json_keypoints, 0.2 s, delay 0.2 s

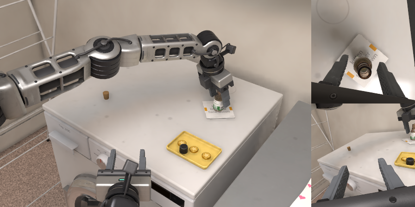R 348 201 98, 12 99 -9, 99 -12 0, 56. L 643 472 49, 29 12 -95, 39 -92 0, 56. Camera 349 -382 667, 9 80 -59, 99 -11 0
{"right": {"points": [333.6, 82.2, 108.1, 309.9, 205.4, 97.5, 385.8, 196.3, 97.6]}, "left": {"points": [608.7, 457.9, 163.5, 658.1, 437.6, 49.5, 628.2, 507.4, 49.5]}}

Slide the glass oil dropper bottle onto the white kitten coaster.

{"right": {"points": [333.3, 82.2, 108.4, 309.7, 205.4, 97.8, 385.5, 196.3, 97.9]}, "left": {"points": [598.4, 453.8, 199.6, 647.8, 433.6, 85.6, 618.0, 503.3, 85.5]}}
